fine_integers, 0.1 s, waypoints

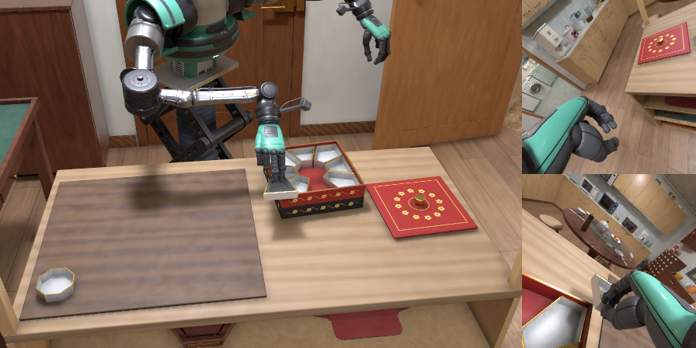R 579 -309 124, 19 -20 -96, 64 -71 28, 0, tips 15 40 124, 25 53 126, 6 54 125, -10 43 56, -22 41 51. L 508 310 220, 0 1 -100, -100 0 0, 13, tips 15 -33 124, 24 -60 125, 7 -61 125, -10 -40 66, -22 -39 60. Base. Camera 1262 -1233 965, -51 63 -59, 78 62 0
57883,-30857,12449,26871,10354,1535,0,1512,4037,12429,2457,5251,12579,617,5402,12535,-1007,4296,5586,-2189,4143,5093,50775,30972,22012,-22121,22176,62,1262,1503,-3316,12397,2366,-6030,12502,650,-6125,12504,-966,-3996,6596,-2155,-3888,5987,0,0,0

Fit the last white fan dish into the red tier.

59938,-25165,12524,26444,11267,1697,0,1715,5941,11590,2089,4186,12072,539,4419,12036,-1020,4324,5572,-2114,4057,5179,50743,30962,22079,-22122,22182,52,1193,1526,-3418,12276,2367,-6023,12503,648,-6131,12502,-968,-3998,6571,-2060,-3897,5987,-13,-29,4
